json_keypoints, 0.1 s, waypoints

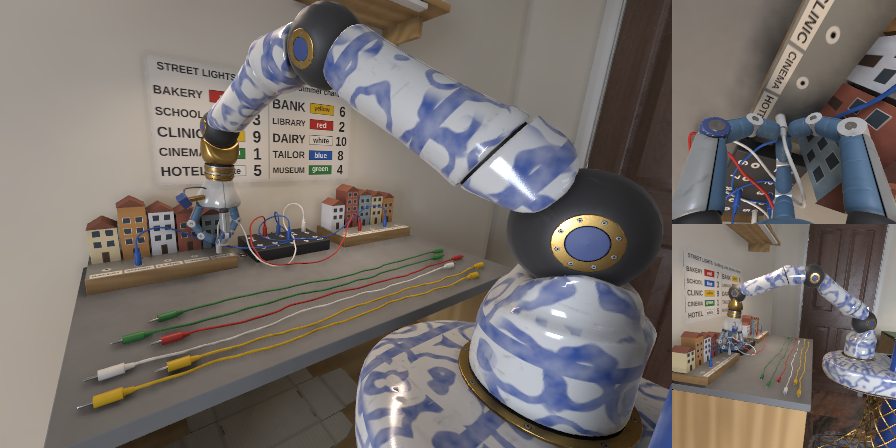R 656 184 53, 12 4 -99, 99 2 12, 11, tips 0 -13 130, 12 7 132, -12 6 132. Base. Camera -45 341 279, 80 -55 -25, -55 -83 4
{"arm": {"points": [641.7, 179.9, 172.4, 640.7, 184.0, 51.5, 671.9, 184.4, 55.3], "thumb": [0.0, -13.2, 130.4], "index": [12.3, 7.1, 131.7], "middle": [-12.1, 6.4, 131.5]}, "base": [0.0, 0.0, 0.000]}

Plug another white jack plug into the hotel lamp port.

{"arm": {"points": [641.4, 180.2, 179.9, 631.1, 183.9, 57.7, 680.9, 184.6, 63.9], "thumb": [0.0, -23.1, 132.0], "index": [20.0, 11.6, 132.4], "middle": [-19.5, 11.4, 132.7]}, "base": [-0.1, -0.2, -0.001]}
